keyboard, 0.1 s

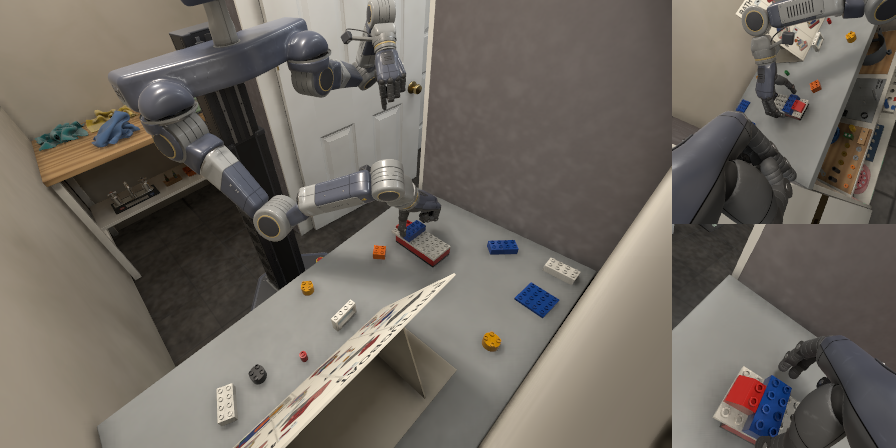R 134 587 609, -1 100 1, 79 0 62, 72, tips 15 3 124, 24 90 125, 7 90 125, -10 40 66, -22 39 59. L 94 390 912, 0 100 0, -7 0 100, 0, tips 21 -44 80, 17 -48 125, 6 -43 75, -10 -41 66, -23 -38 59. Base. Camera 651, -9 67 73, 99 13 0

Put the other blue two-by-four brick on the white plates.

R> r6 s1
